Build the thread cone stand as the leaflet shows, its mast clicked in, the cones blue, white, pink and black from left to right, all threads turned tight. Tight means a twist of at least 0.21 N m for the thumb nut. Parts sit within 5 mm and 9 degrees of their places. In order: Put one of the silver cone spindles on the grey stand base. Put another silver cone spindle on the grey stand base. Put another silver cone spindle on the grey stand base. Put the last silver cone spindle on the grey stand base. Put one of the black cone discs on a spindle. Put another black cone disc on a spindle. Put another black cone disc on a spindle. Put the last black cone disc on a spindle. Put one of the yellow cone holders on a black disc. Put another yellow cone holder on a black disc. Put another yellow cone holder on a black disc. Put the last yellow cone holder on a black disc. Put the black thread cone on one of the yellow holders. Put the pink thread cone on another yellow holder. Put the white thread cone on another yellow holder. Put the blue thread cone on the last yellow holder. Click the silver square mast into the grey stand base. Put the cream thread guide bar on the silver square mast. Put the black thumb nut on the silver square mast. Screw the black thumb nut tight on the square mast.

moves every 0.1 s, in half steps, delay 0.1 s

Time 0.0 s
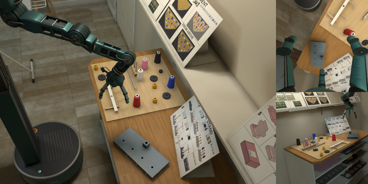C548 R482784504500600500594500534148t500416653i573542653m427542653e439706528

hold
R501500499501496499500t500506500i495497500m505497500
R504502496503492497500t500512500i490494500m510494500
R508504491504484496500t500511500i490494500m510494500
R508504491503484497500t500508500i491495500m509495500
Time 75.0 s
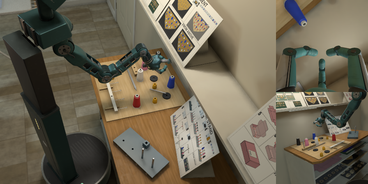C548 R561800586582539541519413546026t500478636i519511637m482510636e463793550

R521504487526528505500
R518506487527528507500
R515508484527528507500
R515506484526528505500
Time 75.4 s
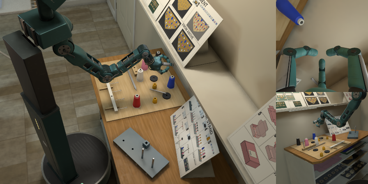C548 R566801583588536531530407524026t500478636i519511637m482510636e464792550

R514510486524528507500
R513512484526530508500
R510512484526530508500
R508514483524528510500
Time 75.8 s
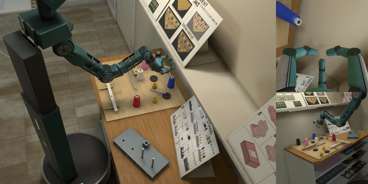C548 R569802579592536518537407499026t500478636i519511637m482510636e465791549

R507516484524528510500
R505516483524528510500
R505518483524528510500
R504520484524528512500
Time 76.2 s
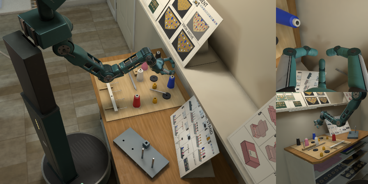C548 R571806575591541504540413472026t500478636i519511637m482510636e466790549

R503520486524530512500
R500520486524530512500
R497522486521528512500
R496522487521528512500
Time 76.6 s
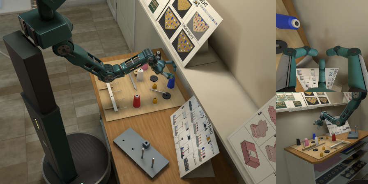C548 R571811571587549492539423449026t500478636i519511637m482510636e468789548

R494522489523528514500
R493524490523528514500
R493524490523530514500
R491524492523530514500
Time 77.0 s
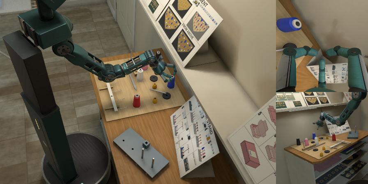C548 R570815569580558485534435432026t500478636i519511637m482510636e469789548

R490524493521528515500
R486524495521528515500
R486522497521528515500
R484524499521528515500
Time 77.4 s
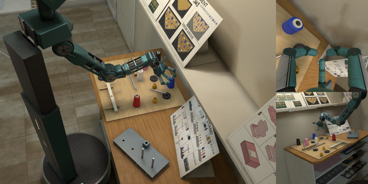C548 R567821567568570478522452415026t500478636i519511637m482510636e470788548

R484524499520528517500
R483524500521528518500
R483520503521528518500
R482520504521528518500
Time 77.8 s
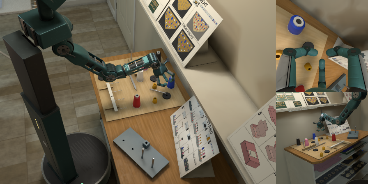C548 R563827567554581477509468406026t500478636i519511637m482510636e471787547

R480520506520528517500
R480520506519528518500
R480518509520528520500
R480516509520528520500
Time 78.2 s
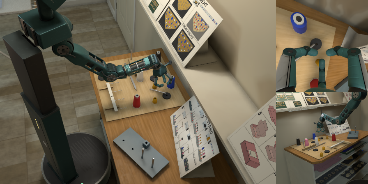C548 R558831569538590480492482402026t500478636i519511637m482510636e472786547

R478516512520526520500
R479514513520526520500
R479514516520528520500
R479516516519528521500
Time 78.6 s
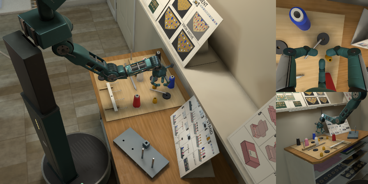C548 R554835571521597488475494404026t500478636i519511637m482510636e473785546

R480520514517524520500
R489530509511516511500
R493540504506508506500
R496530501
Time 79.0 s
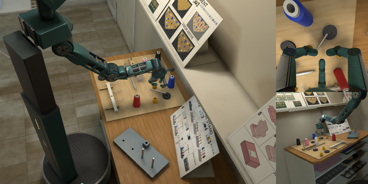C548 R550839574509599495461499408026t500478636i519511637m482510636e474785546

hold
hold
R500500500
R500504500
R500520500
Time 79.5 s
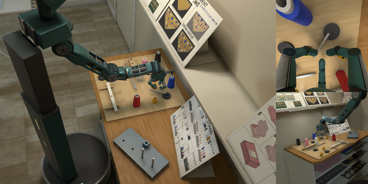C548 R550843574508600496460500408026t500478636i519511637m482510636e473785546

R500538500
R499550499501498499500
R500550500
R499544499
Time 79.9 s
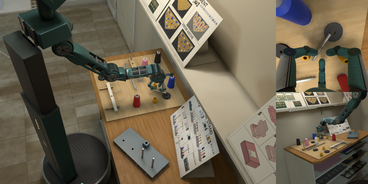C548 R550849574509600496461500408026t500478636i519511637m482510636e474785546

R500532500
R500518500
hold
hold
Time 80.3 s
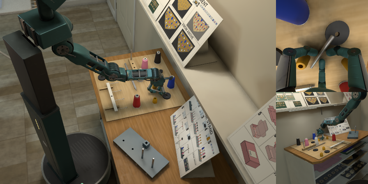C548 R549856574509600497461500408026t500478636i519511637m482510636e475784546

Rt500503500i498499500m502499500
Rt500505500i496497500m504498500
Rt500505500m504497500
Rt500504500i496497500m504497500
Rt500504500i496497500m504497500
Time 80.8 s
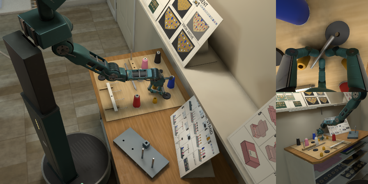C548 R550856574509600497461501408017t500483636i515509637m485508637e475784546

Rt500504500i496497500m504497500
Rt500499500i495497500m505497500
Ri495497499m505497499
Ri495497499m506497499
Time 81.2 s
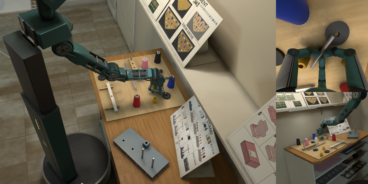C548 R550856574509600497461501408011t500485637i512507637m489507637e475784546

Rt500500499i495497499m505497499
Ri495497499m505497499
Rt500503498i498499497m502499497
Rt500505497i496498495m504497495
